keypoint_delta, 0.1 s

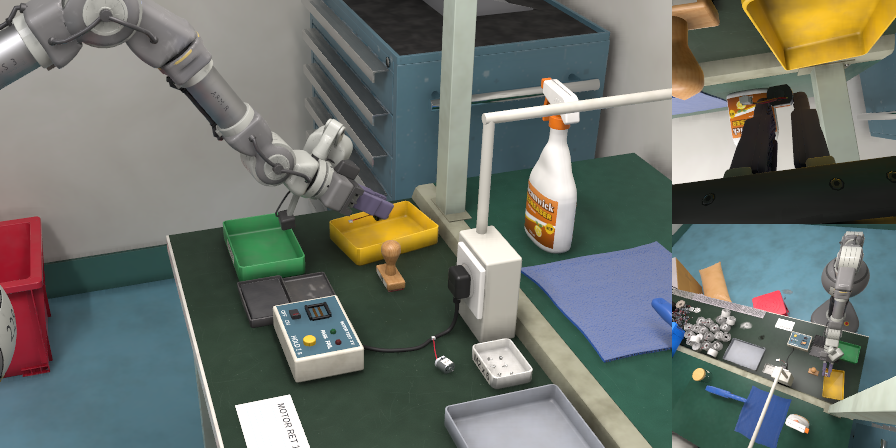R 59 735 1342, 77 55 32, -38 0 92, 18. Camera 837, -1 50 87, 100 2 0

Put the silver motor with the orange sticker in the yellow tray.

R526523549494501515499501498
